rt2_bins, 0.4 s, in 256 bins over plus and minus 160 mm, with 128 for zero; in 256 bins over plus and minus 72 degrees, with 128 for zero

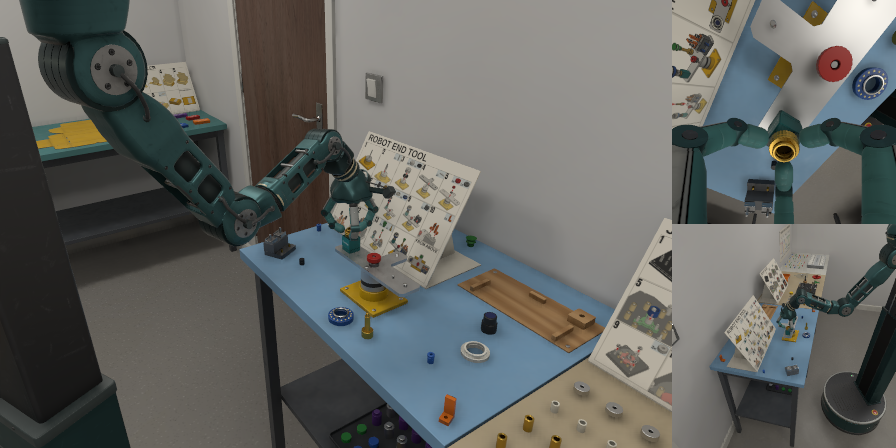R 581 -101 978, 0 -1 -100, -92 39 -1, 34, tips 0 -25 136, 22 13 137, -22 13 136. Base. Camera -353 -639 1529, 76 47 -44, 52 -85 -2

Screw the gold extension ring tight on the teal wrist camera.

0 128 128 128 128 128 128 207 128 132 128 124 126 128 132 127 128 128 128 128
